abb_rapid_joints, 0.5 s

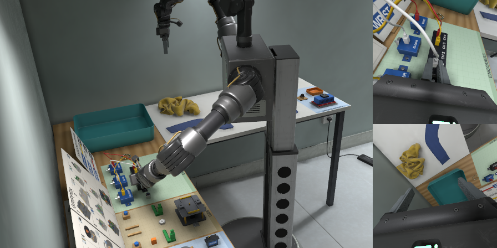R joints -13 136 15 109 -69 40 128, 409 -482 457, 0 0 -100, 0 100 0, 110. L joints 67 43 -115 93 0 7 -119, 533 144 54, 29 -77 -57, -94 -34 -1, 12. Torso joints 796. Base. Camera 247 1624 1074, 4 -89 -46, -100 -1 -7
T_ROB_R: MoveAbsJ [-12.8,135.9,14.8,109.1,-69.4,40.5,128.3], vmax, fine, tool0;
T_ROB_R: g_MoveTo 110.0;
T_ROB_L: MoveAbsJ [67.0,43.1,-115.3,92.6,0.5,7.3,-118.6], vmax, fine, tool0;
T_ROB_L: g_MoveTo 12.0;
Set_torso [796.4];
Set_base [0.0,0.0,0.0];

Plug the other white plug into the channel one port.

T_ROB_R: MoveAbsJ [-13.2,136.1,14.9,108.6,-69.3,40.6,128.1], vmax, fine, tool0;
T_ROB_L: MoveAbsJ [65.9,41.1,-115.6,89.8,-0.1,7.2,-118.7], vmax, fine, tool0;
T_ROB_L: g_MoveTo 0.0;
